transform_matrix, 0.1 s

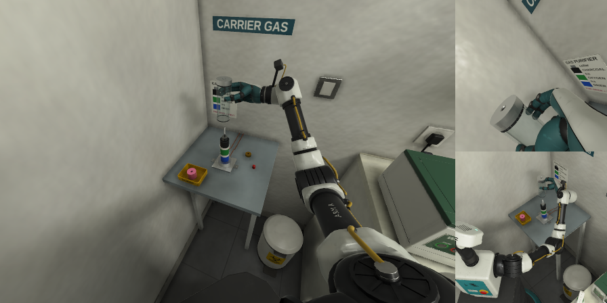R 639 -289 356, 13 98 -17, 99 -13 -1, 48, tips 15 13 124, 24 77 126, 6 77 126, -10 43 56, -22 42 51. Base. Head -25 40. Camera 84 -40 618, 67 -32 -67, -42 -91 1
matrix: 0.035 0.991 0.131 0.639 0.169 -0.135 0.976 -0.289 0.985 -0.012 -0.172 0.356; gripper: 0.048; thumb: 0.015 0.013 0.124; index: 0.024 0.077 0.126; middle: 0.006 0.077 0.126; ring: -0.010 0.043 0.056; little: -0.022 0.042 0.051
base: 0.000 0.000 0.000
head: -0.433 0.704

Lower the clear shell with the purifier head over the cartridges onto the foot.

matrix: 0.024 0.997 0.080 0.626 0.161 -0.083 0.983 -0.287 0.987 -0.011 -0.162 0.333; gripper: 0.034; thumb: 0.017 0.033 0.121; index: 0.022 0.067 0.124; middle: 0.006 0.066 0.123
head: -0.432 0.704
